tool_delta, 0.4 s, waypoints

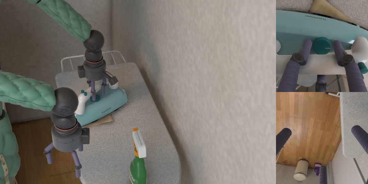R -171 1049 886, 0 100 0, 48 0 88, 102. L -128 1163 1335, 1 100 0, -21 0 -98, 42. Camera 2155, 2 65 76, 100 -3 0

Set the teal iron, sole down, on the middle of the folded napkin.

R500500500500500500500 L499500500500500500550
